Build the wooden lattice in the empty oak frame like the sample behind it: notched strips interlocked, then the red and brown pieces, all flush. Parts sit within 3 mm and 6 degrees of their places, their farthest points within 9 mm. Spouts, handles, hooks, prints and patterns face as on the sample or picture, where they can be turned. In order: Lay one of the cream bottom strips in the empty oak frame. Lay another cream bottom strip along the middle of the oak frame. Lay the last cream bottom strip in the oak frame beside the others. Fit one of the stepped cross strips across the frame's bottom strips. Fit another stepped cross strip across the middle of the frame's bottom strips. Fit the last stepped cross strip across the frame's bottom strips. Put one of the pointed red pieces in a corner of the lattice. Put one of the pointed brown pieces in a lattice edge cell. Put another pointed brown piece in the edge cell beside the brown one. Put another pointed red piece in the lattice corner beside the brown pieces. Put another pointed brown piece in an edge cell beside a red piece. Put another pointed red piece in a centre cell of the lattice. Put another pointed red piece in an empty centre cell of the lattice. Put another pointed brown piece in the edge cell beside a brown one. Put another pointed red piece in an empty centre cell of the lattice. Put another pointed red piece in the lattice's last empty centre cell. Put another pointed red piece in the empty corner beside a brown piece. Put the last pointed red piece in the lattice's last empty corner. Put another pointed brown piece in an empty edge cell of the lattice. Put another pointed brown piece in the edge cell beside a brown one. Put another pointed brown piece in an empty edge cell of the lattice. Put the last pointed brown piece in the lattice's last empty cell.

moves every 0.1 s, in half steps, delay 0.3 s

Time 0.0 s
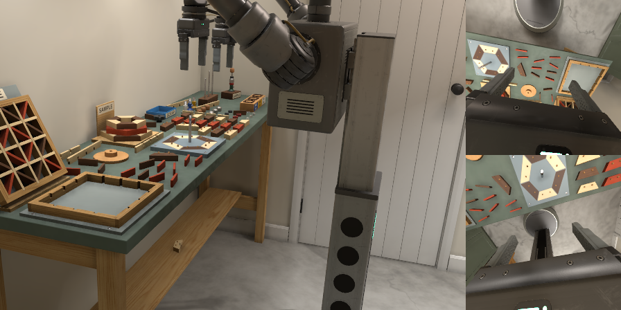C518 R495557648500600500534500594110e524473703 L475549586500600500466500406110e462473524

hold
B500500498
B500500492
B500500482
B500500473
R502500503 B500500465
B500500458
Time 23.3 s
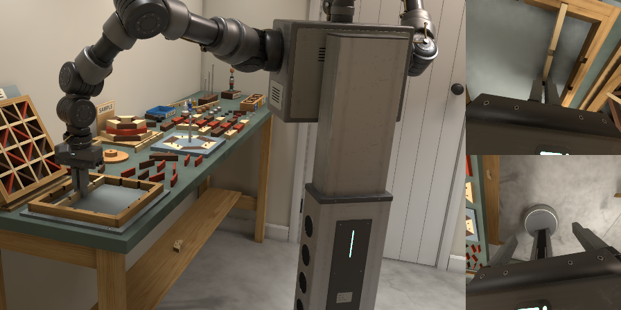C518 R591557683500600500598500520110e652473687 L408626535501600500405501530007e449510525

L501462502e512478497
L499444517501500502500e516466499
L496450553503500508500
L493470588504500514500
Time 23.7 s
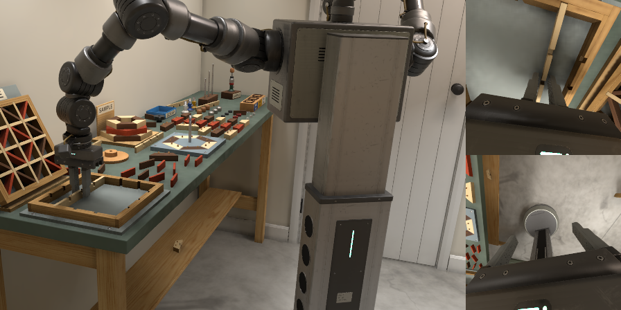C518 R591557683500600500598500520110e652473687 L408626535501600500405501530020e450510525

L490488606505498516500
L482498609505498516500
L474500607504500514500
L466500605504500514500
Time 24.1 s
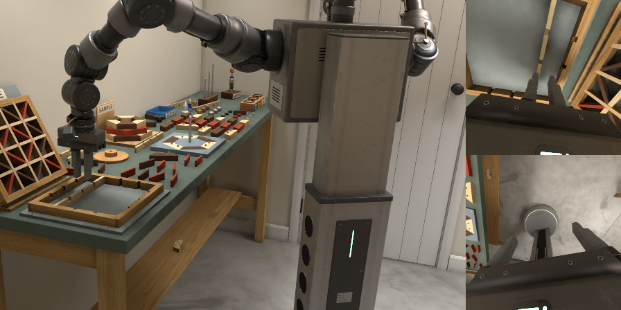C518 R591557683500600500598500520110e652473687 L408617544496600501405496530020e452504525

L457500604504500514500
L451500601504498514500
L445500595503498512500e454530546
L439500594505500511500e455536548
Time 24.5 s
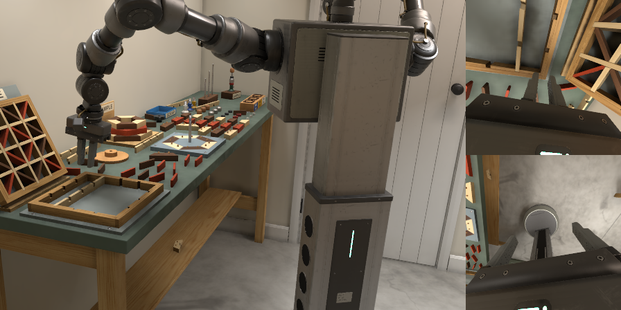C518 R591557683500600500598500520110e652473687 L403616566486599504406485529020e446506530

L435498592505500511500
L433498591503500512500
L434500590503500512500
L439504582502500511500
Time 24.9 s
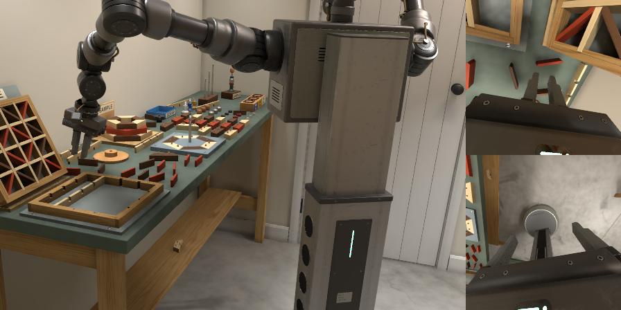C518 R591557683500600500598500520110e652473687 L391616586477597507407476528020e436512540

L446510568503500508500
L458518549502500506500
L473524525
L488522508
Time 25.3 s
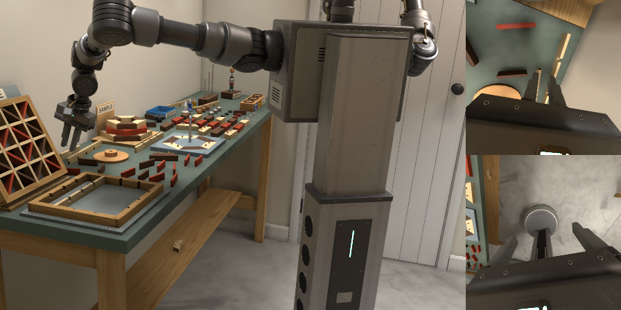C518 R591557683500600500598500520110e652473687 L378616604470595509409469527020e427519553

L497512499
hold
L500500500
hold
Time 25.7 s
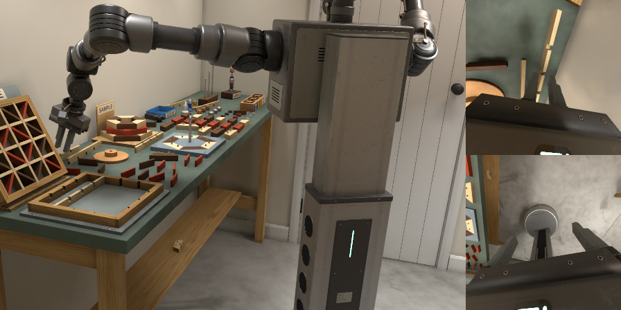C518 R591557683500600500598500520110e652473687 L372621611468594509410466527020e424524560

hold
hold
L496512500
L492524503
L491530504
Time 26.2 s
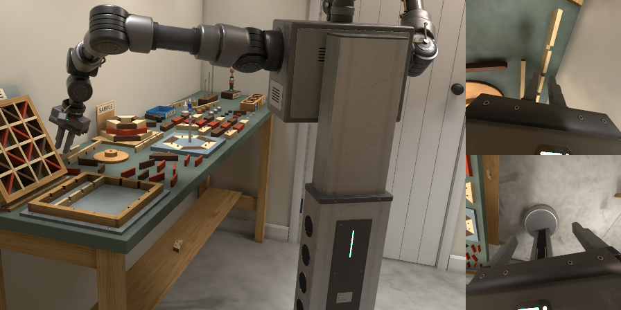C518 R591557683500600500598500520110e652473687 L371621611467594509410466527020e424524560

L489528502
L494518502
hold
hold
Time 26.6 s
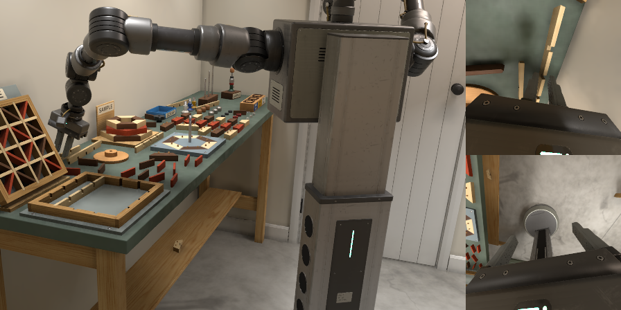C518 R591557683500600500598500520110e652473687 L370625611467594509410466527020e423526562

L502498499501500502480
L500500500
hold
hold
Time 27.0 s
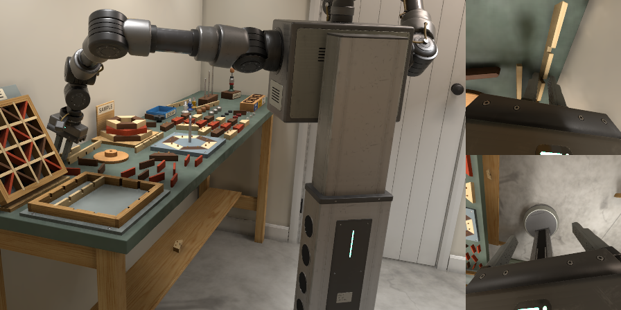C518 R591557683500600500598500520110e652473687 L369628611467594509410466527020e422527563

hold
hold
L502496499
L509472496
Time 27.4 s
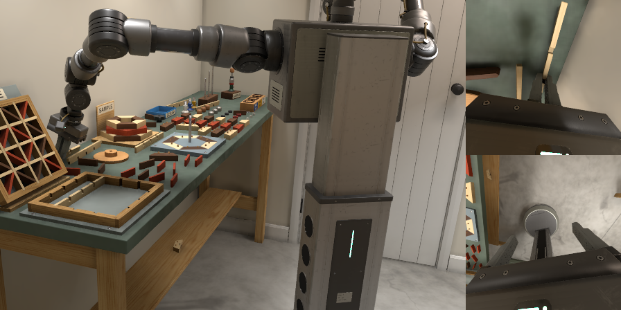C518 R591557683500600500598500520110e652473687 L369628611467594510410465527007e422527563

L520444494
L536430489e517470460
L551434484e522472453
L573456477
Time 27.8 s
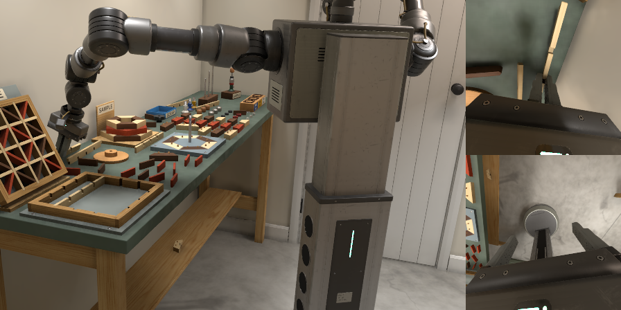C518 R590557683500600500598500520110e652473687 L370624611467594510410465527007e423526562

L593482471
L605498468
L607502467
L606500465
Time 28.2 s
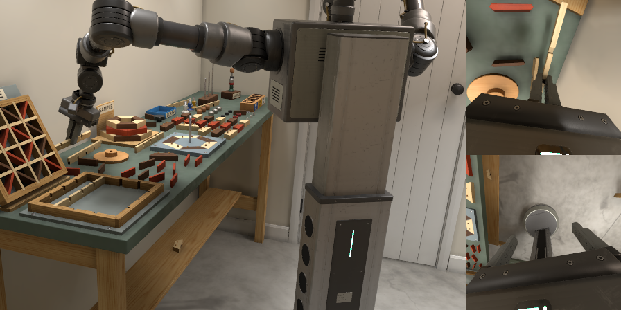C518 R591557683500600500598500520110e652473687 L382613607466594510410465527007e427520552

L604500459
L599500450e534480457
L590502437e543480448
L578502421498500494500e556478435
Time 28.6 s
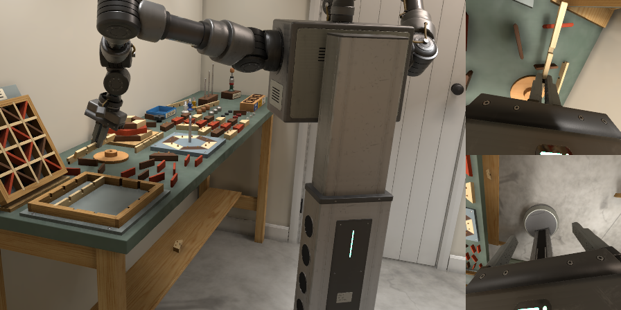C518 R591557683500600500598500520110e652473687 L404613600466594510410465527007e433514544

L562500408497500488500e569476427
L544500398497500481500
L526500393496500479500
L507500389496502479500
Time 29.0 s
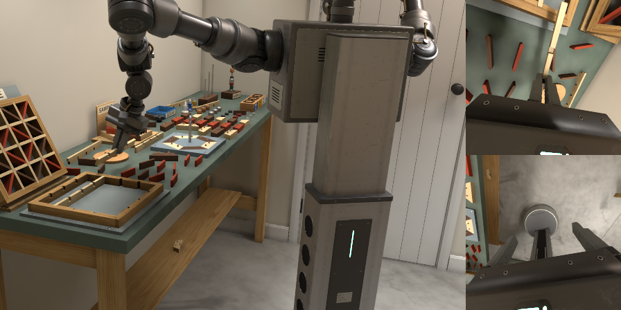C518 R591557683500600500598500520110e652473687 L421613586468594509409467527007e442509533

L494500387495502482500
L487500387495502482500e548488471
L483500389495500482500e531492482
L484500394495500482500e516494492
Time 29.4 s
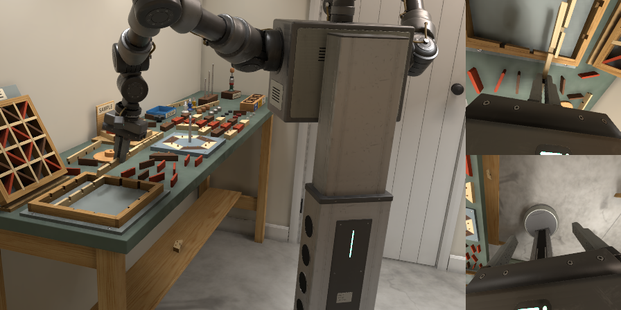C518 R591557683500600500598500520110e652473687 L426614565482598507406481528007e458504520

L487502402495500482500e503494501
L488508422496502486500e489490512
L490514444496502491500e479490519
L496520467e482500512
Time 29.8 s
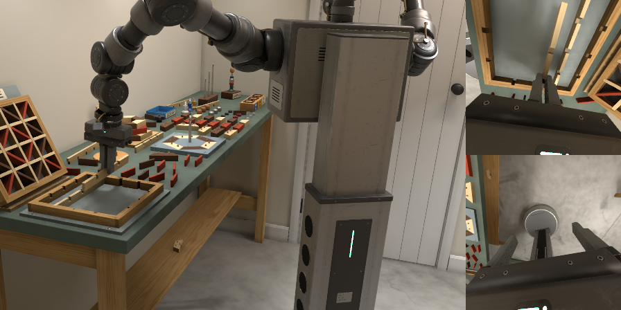C518 R591557683500600500598500520110e652473687 L423614542495600505405494529007e465502516

L498522482e489510502
L498516494
hold
hold
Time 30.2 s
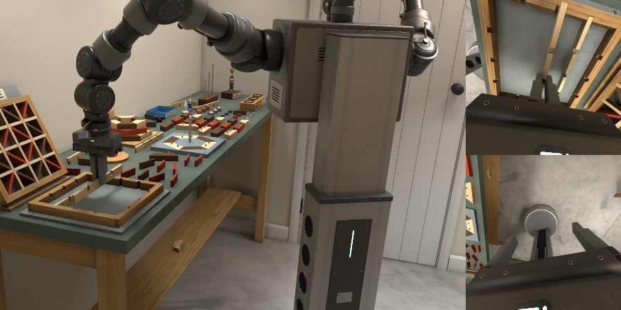C518 R591557683500600500598500520110e652473687 L421617532501600503405500530007e462501518

L503500501
hold
hold
hold
L500500500
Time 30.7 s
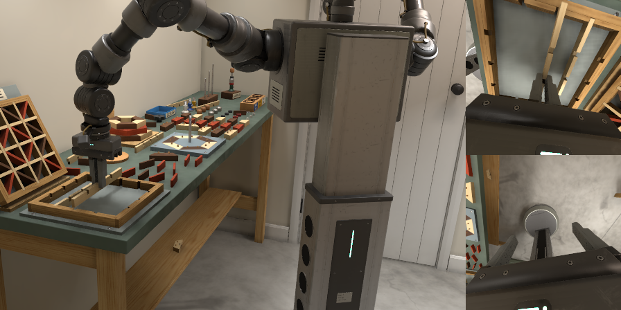C518 R591557683500600500598500520110e652473687 L421618531501600503405500530007e462503518

L501504502501498497500
L503506501501498494500
L504506500
L504504500
L503506498498502501500
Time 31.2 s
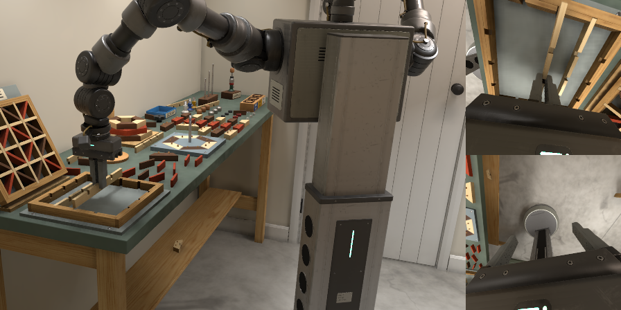C518 R591557683500600500598500520110e652473687 L421619532502600503404501529007e462503518

L501506497497502502500
L499504498496500500500
L497502499497498499500
L496502500
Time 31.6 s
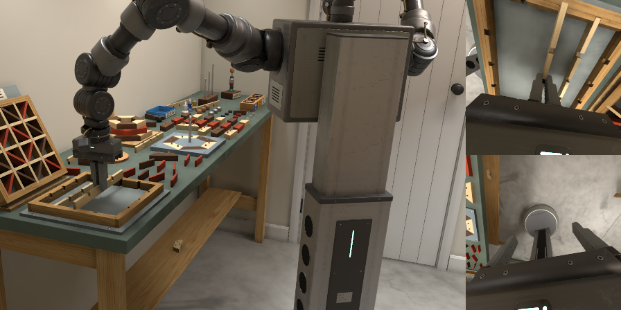C518 R591557683500600500598500520110e652473687 L422620531503600502405502530007e461504518

L496504500498498501500
L498504501
L500506500
L500510500498500501500
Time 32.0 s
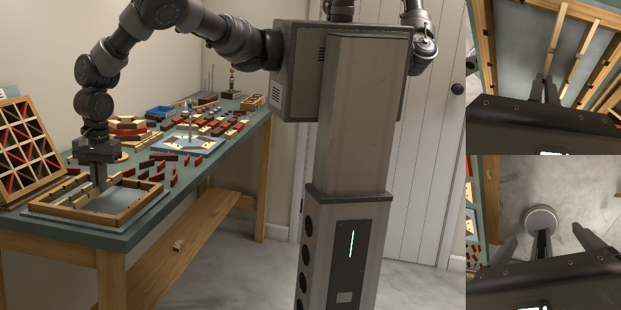C518 R591557683500600500598500520110e652473687 L421621531503600501404503529007e460504519

L502512499
L503512501
L501512502
L501512502
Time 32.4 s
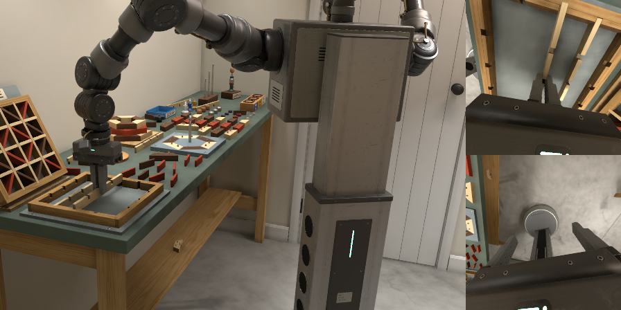C518 R591557683500600500598500520110e652473687 L421622531502600500404502529007e459505519

L500512500
L500508500
L500504500
hold
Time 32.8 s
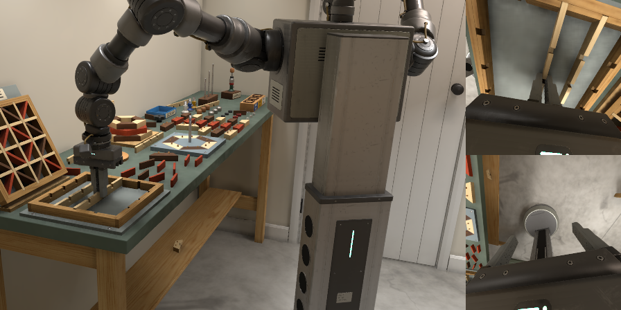C518 R591557683500600500598500520110e652473687 L422625531502600500404502529007e458507519

hold
L500502500500500500513
hold
hold
hold
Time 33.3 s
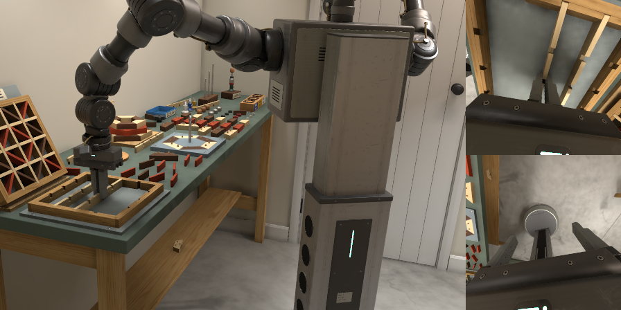C518 R591557683500600500598500520110e652473687 L422626531502600500404502529007e458508519

L500492500
L501466502
L501448513
L500452545500498500500
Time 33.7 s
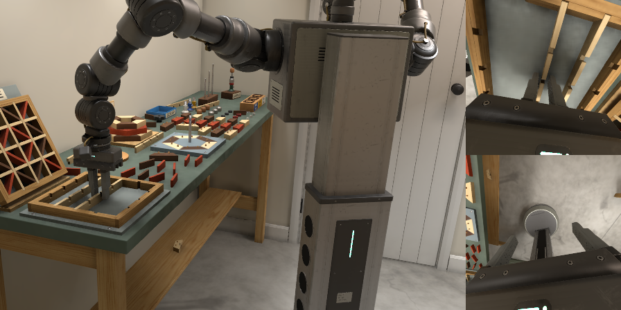C518 R591557683500600500598500520110e652473687 L421626531502600500404502529020e458508519

L499470579501496502500
L497486599501494502500
L496496605500494500495
L496500605500494500500
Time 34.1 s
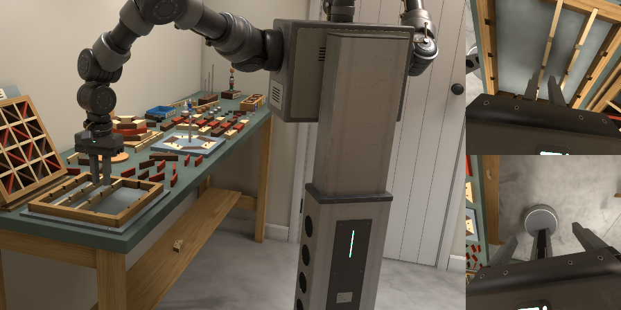C518 R591557683500600500598500520110e652473687 L422617537502600500404502528020e459502520

L498500604500494500500e453516538
L498500604501494502500
L498500604501494502500
L498500604501494502500
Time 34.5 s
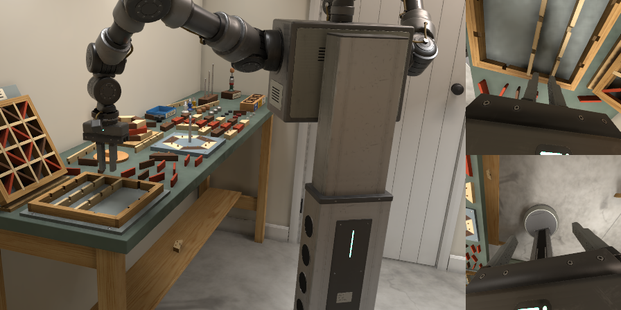C518 R591557683500600500598500520110e652473687 L421616558501600500403501524020e451501527

L497500602500494500500
L497500595500494500500
L499500579500494500500
L500502555
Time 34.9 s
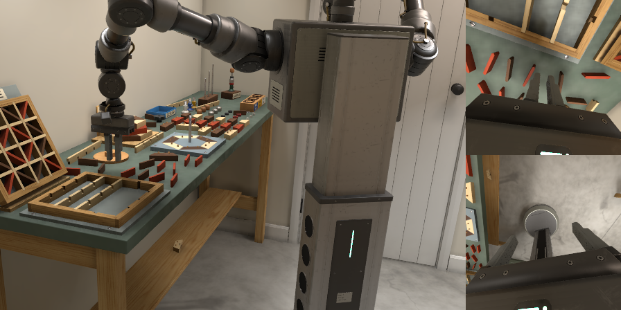C518 R591557683500600500598500520110e652473687 L420616579500600500402500520015e441505536

L501502531
L501500513501500502500
hold
hold
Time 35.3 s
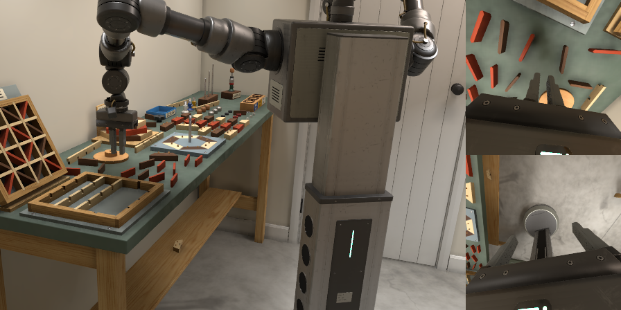C518 R591557683500600500598500520110e652473687 L420616594501600500401501517015e433510546

L500500500
hold
B493500493
B480500479
B466501464
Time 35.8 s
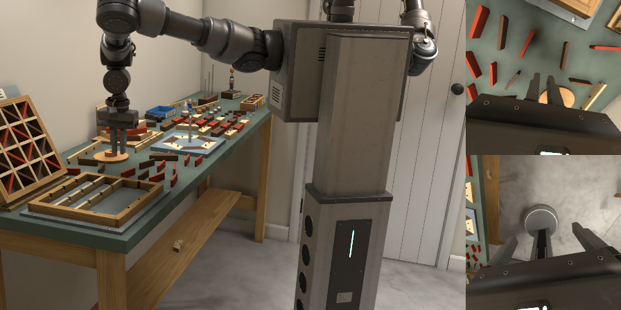C518 R591557683500600500598500520110e652473687 L420616595500600500401500517015e432510547

L505496492 B459501458
R507496488 B462501463
B476500476
hold
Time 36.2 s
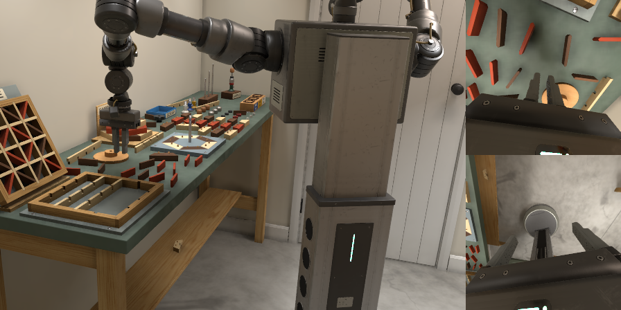C518 R597558676500600499599500514110e660473675 L421617598500600500403500523015e432510548

R491506520 L494506513
hold
hold
hold
